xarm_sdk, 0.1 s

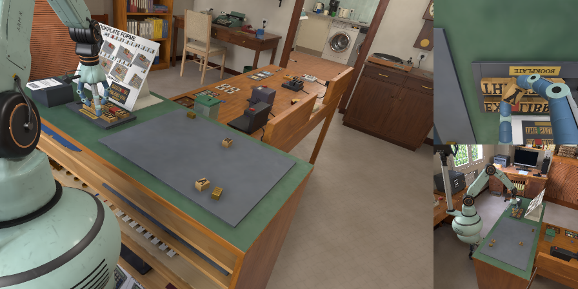R 275 -414 941, -1 -7 -100, 86 -50 3, 93, tips 0 -111 126, 23 13 147, -23 13 147. Base. Camera -586 164 1412, 43 -74 -51, -81 -57 14
arm.set_servo_cartesian([274.9, -414.4, 940.8, 178.5, 3.8, 59.6])
arm.set_gripper_position(557)
arm.move_thumb(0.0, -111.4, 126.2)
arm.move_index(22.8, 12.8, 147.4)
arm.move_middle(-22.8, 12.7, 147.3)
base.move(0.0, 0.0, 0.0)

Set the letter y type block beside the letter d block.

arm.set_servo_cartesian([330.4, -430.2, 939.7, 179.1, 5.5, 77.1])
arm.set_gripper_position(465)
arm.move_thumb(0.0, -111.3, 126.2)
arm.move_index(15.0, 11.9, 145.3)
arm.move_middle(-15.2, 12.1, 145.2)
